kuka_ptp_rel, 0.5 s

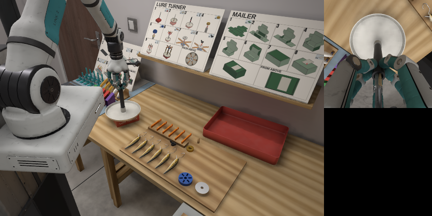R joints -82 37 102 0 41 -141, 135 532 1026, 0 -1 -100, -73 -68 1, 16, tips 0 -16 146, 16 -6 146, 10 13 147, -10 13 146, -15 -5 147. Torso joints 835. Base. Camera 420 -452 1561, -6 83 -56, 100 7 -1

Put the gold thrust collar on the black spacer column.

PTP_REL {A1 0.00, A2 0.04, A3 -0.05, A4 0.00, A5 0.03, A6 0.01}
GRIP(157.0)
SET_thumb({thumb_x 0.0, thumb_y -72.6, thumb_z 2.4})
SET_index({index_x 89.6, index_y -31.5, index_z -9.4})
SET_middle({middle_x 46.3, middle_y 63.9, middle_z 4.0})
SET_ring({ring_x -47.0, ring_y 60.4, ring_z 5.4})
SET_little({little_x -97.2, little_y -28.5, little_z -14.1})
